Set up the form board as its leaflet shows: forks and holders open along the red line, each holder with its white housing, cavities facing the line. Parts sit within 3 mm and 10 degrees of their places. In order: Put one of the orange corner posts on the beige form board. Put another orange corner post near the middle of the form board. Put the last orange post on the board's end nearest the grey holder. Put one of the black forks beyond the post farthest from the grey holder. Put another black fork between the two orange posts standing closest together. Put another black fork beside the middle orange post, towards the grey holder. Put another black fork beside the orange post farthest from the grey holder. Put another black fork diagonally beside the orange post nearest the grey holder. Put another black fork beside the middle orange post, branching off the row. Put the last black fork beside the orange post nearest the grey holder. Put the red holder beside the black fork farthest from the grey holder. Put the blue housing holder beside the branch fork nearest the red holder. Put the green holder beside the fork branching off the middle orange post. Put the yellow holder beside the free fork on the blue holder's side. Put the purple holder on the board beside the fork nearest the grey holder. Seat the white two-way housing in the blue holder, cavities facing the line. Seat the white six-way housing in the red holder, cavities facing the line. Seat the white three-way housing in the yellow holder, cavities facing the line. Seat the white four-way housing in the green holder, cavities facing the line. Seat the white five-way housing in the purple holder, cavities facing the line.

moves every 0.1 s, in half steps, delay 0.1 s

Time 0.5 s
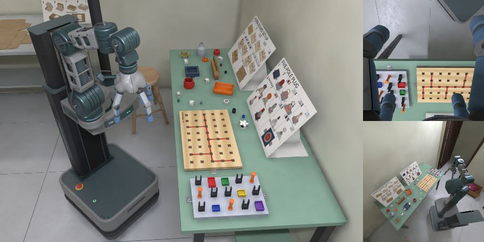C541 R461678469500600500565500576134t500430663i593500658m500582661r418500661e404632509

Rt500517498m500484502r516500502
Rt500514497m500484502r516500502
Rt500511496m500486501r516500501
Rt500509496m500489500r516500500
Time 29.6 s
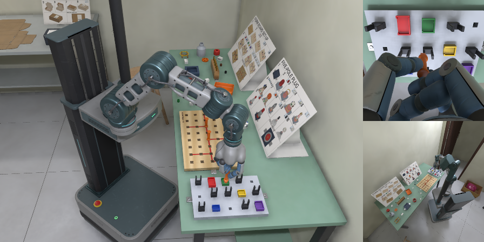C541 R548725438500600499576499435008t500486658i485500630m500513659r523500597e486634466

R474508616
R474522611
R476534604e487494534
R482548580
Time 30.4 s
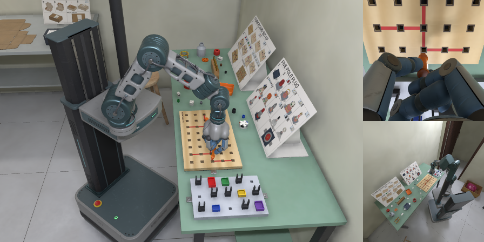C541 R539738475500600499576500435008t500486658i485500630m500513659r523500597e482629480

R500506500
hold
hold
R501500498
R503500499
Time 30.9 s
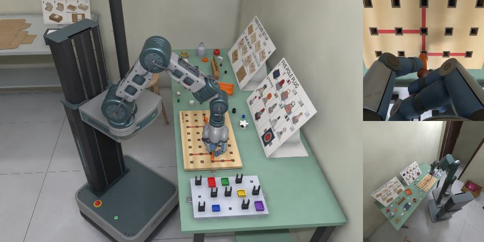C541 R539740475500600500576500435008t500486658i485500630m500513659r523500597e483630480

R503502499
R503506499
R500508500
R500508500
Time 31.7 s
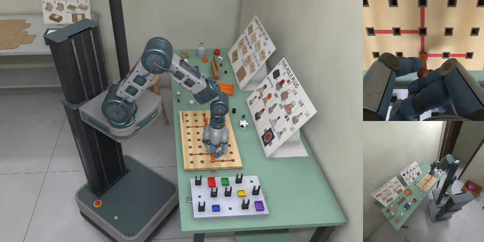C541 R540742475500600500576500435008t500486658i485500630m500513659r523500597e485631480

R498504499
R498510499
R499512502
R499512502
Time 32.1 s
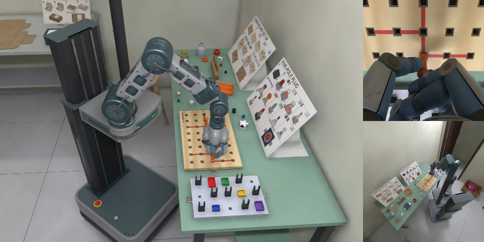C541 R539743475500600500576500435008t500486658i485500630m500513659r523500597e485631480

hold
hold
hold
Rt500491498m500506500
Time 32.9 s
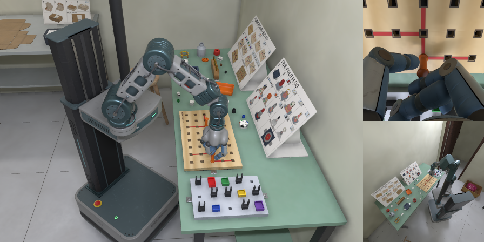C541 R539745475500600500576500435022t500477656i485500630m500518659r523500597e486631480

Rt500497501m500506499
Rm500506499
Rt500501500m500505499
hold
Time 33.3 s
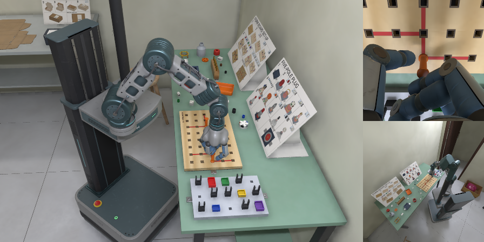C541 R539745475500600500576500435035t500471657i485500630m500525658r523500597e486631480

hold
R504474495500498500500
R513450487500492500500
R536446461500468500500
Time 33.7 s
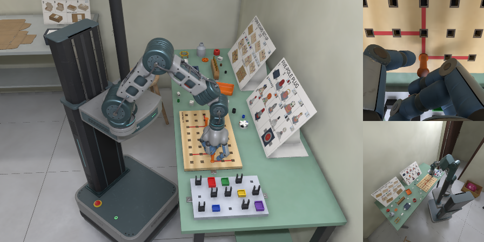C541 R539743475500600500576500435038t500471657i485500630m500528657r523500597e485631480

R560458433500442500500
R578480412500428500500
R582500405500424500500
R574522417500430500500
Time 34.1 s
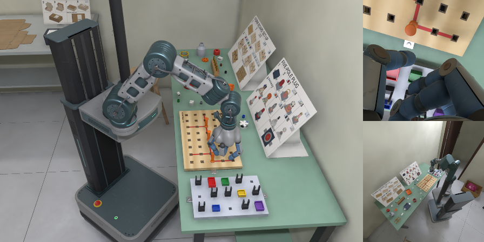C541 R551734462500600500594500467038t500471657i485500629m500528657r523500597e489633475

R560538433498444499500
R536546461498466499500
R516544484
R505528497
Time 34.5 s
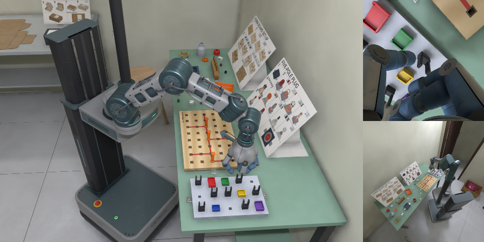C541 R563740448499600500600501507038t500471657i485500629m500528657r523500597e501644468

R501510498
R500502500
hold
hold
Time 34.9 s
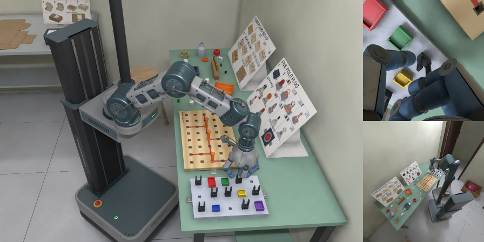C541 R564744447500600500600500507038t500471657i485500629m500528657r523500597e503646468

Rt500511500m500493500
hold
Rm500493500
hold
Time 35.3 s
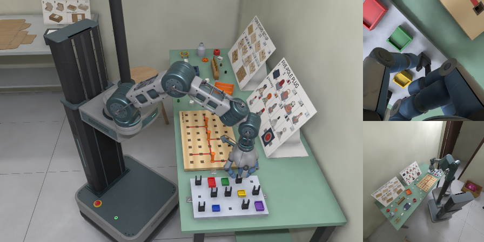C541 R564744448500600500600500507025t500479658i485500629m500524658r523500597e503646468

Rm500496500
Rt500502500m500495499
Rt500503499m500494498
Rt500505498m500493497
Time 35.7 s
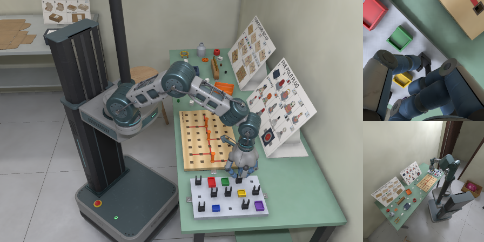C541 R564744448500600500600500507021t500481658i485500629m500521658r523500597e503646468

hold
Rt500506497m500492496
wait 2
R499476502
R497450508e479482506
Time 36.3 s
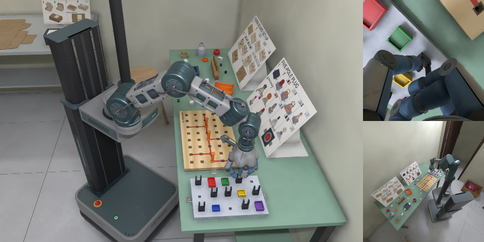C541 R564744448500600500600500507020t500482657i485500629m500521658r523500597e503646468

R491428528
R483420551
R476430580
R468450603
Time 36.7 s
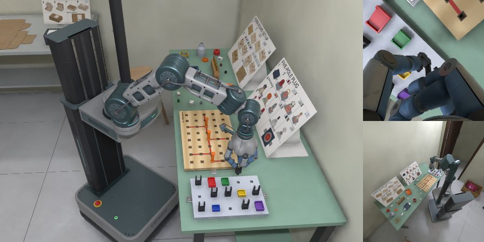C541 R562731453501600500600499507020t500482657i485500629m500521658r523500597e497639472

R462472614
R461488618
R462496620
R462498620
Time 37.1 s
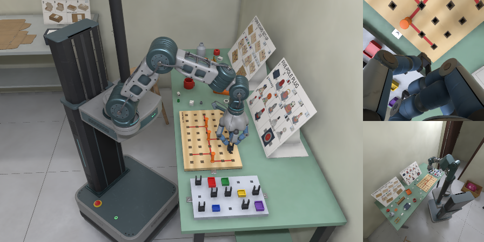C541 R554723476501600499600499507020t500482657i485500629m500521658r523500597e488630482

R462500620
R460500620
R462500620
R462500620
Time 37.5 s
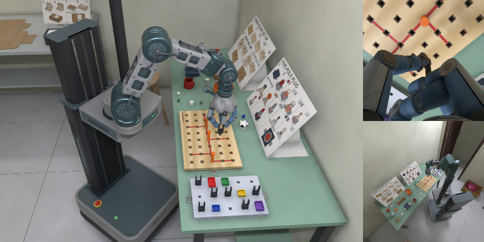C541 R546723502501600499600500507020t500482657i485500629m500521658r523500597e483625491

R462504620e493498540
R462510616500498500500e499504542
R467520607e507506542
R471530594e512506542
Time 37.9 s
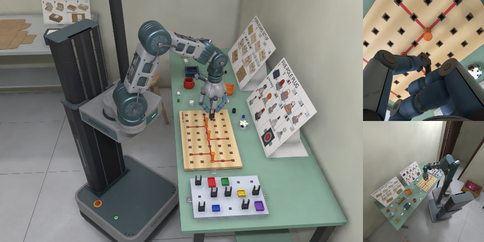C541 R538724528500600499600500508020t500482657i485500629m500521658r523500597e481625500

R479546563e518512535
R489558534e522518528
R496556511
R499546502
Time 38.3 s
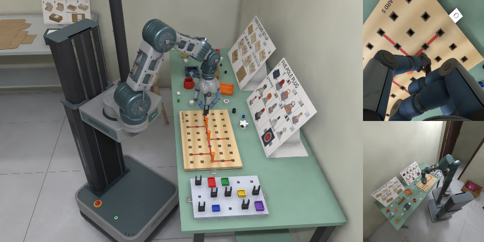C541 R534733542500600499600500508020t500482657i485500629m500521658r523500597e485627508

R500526500
hold
hold
hold
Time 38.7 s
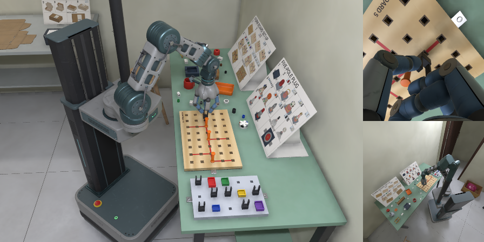C541 R534740543500600499600500508020t500482657i485500629m500521658r523500597e488629510

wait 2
R502500501500502500500
R502502501
R500506500
R500508500
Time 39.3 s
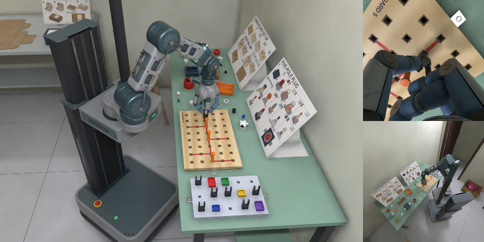C541 R534740543500600499600500507020t500482657i485500629m500521658r523500597e488630510

R500508500
R500506500
hold
hold
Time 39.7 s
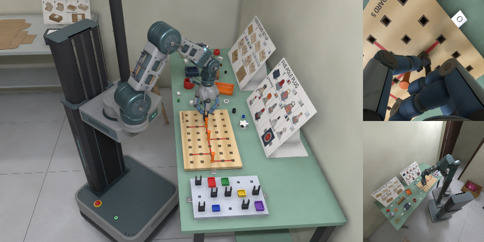C541 R534742543500600499600500507020t500482657i485500629m500521658r523500597e489630511

hold
R500504500
R498510499
R498514499
R498512499
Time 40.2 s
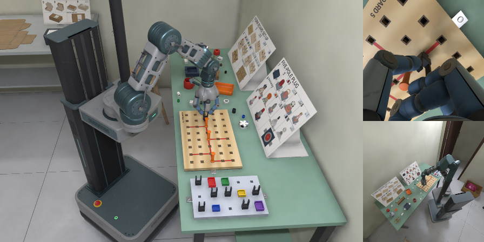C541 R534743543500600499600500507020t500482657i485500629m500521658r523500597e489630511

R500506500
R500502500
hold
hold
Rt500491498m500506499
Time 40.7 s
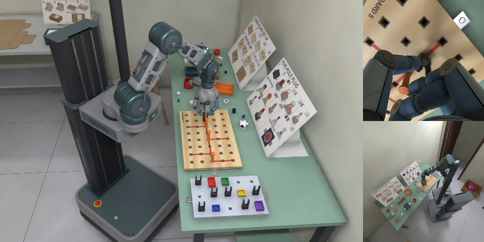C541 R534744543500600499600500507019t500482657i485500629m500520658r523500597e490631512

hold
Rt500491497m500506499
Rt500493501m500506501
Rt500497502m500503501
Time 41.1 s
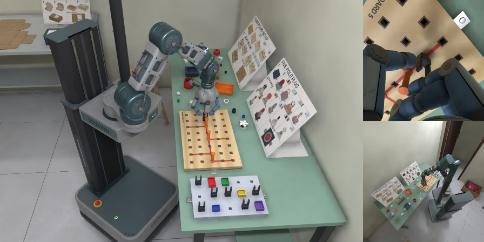C541 R534744543500600499600500507035t500473655i485500629m500526656r523500597e490631512

hold
Rt500501501
hold
hold
Rt500501500
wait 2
R502480486
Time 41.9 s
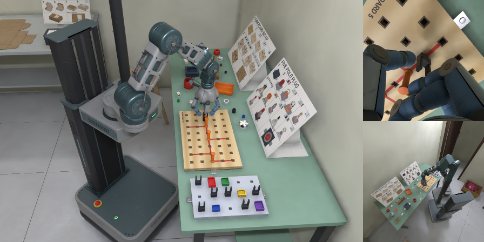C541 R534744543500600499600500507038t500472657i485500629m500529658r523500597e490631512

R504464468
R510464432
R516474400
R521484380
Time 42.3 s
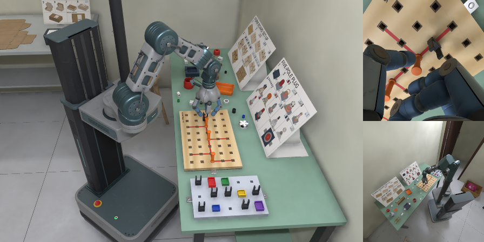C541 R535738532501600499600499507038t500472657i485500629m500529658r523500597e486628506

R519492372
R520498370
R520500370500500500500
R520500370
